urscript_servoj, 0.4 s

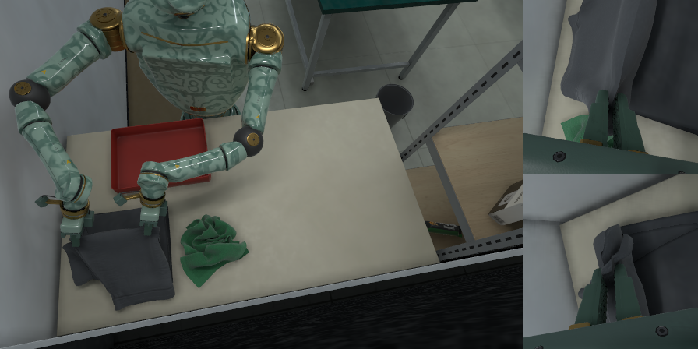R joints 103 34 -102 76 -140 79 -72, 703 -268 163, 53 -21 -83, -85 -24 -48, 10. L joints 83 0 -70 68 69 -89 9, 653 -68 160, 53 -20 -82, -84 -22 -49, 7. Torso joints 272. Base. Camera 834 239 1136, -38 2 -93, -8 100 6
servoj([1.8053, 0.5852, -1.7815, 1.3184, -2.4515, 1.3856, -1.2605]) # right
rq_move(232) # right
servoj([1.4484, -0.0027, -1.2139, 1.1787, 1.2091, -1.5609, 0.1500]) # left
rq_move(238) # left
set_torso([0.272])
set_base([0.000, 0.000, 0.0000])

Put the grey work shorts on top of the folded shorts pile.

servoj([1.7949, 0.6129, -1.8203, 1.3758, -2.4256, 1.4455, -1.2810]) # right
rq_move(242) # right
servoj([1.3955, -0.0003, -1.2138, 1.2236, 1.2707, -1.6071, 0.2096]) # left
rq_move(240) # left
set_base([0.000, 0.000, -0.0004])
